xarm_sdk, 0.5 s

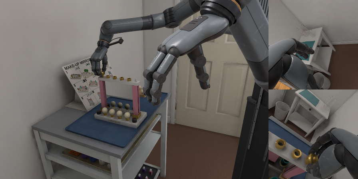R 527 -492 1032, -1 -1 -100, 71 70 -2, 15, tips 16 32 123, 25 66 124, 6 62 123, -13 40 61. L 452 203 1199, 0 0 -100, -100 0 0, 96, tips 17 13 122, 29 -106 123, 6 -107 125, -18 -107 121. Camera 627 522 1346, -24 -89 -38, -96 28 -4
right.set_servo_cartesian([527.1, -491.5, 1031.9, -179.0, -0.1, 134.5])
right.set_gripper_position(135)
right.move_thumb(15.6, 31.9, 122.5)
right.move_index(25.3, 65.9, 124.0)
right.move_middle(5.6, 61.5, 123.2)
right.move_ring(-13.2, 40.1, 61.1)
left.set_servo_cartesian([451.8, 202.7, 1198.9, 180.0, 0.0, -90.0])
left.set_gripper_position(850)
left.move_thumb(16.9, 12.7, 122.0)
left.move_index(29.1, -106.0, 123.5)
left.move_middle(5.6, -106.9, 124.6)
left.move_ring(-18.0, -107.0, 121.0)

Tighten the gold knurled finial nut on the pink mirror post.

right.set_servo_cartesian([528.5, -488.5, 1032.0, -179.9, 0.2, 81.1])
right.set_gripper_position(12)
right.move_thumb(19.2, 40.8, 120.3)
right.move_index(24.3, 59.5, 122.9)
right.move_middle(5.6, 58.5, 122.3)
right.move_ring(-13.2, 40.6, 58.1)
left.set_servo_cartesian([452.8, 203.2, 1198.4, 180.0, 0.0, -89.9])
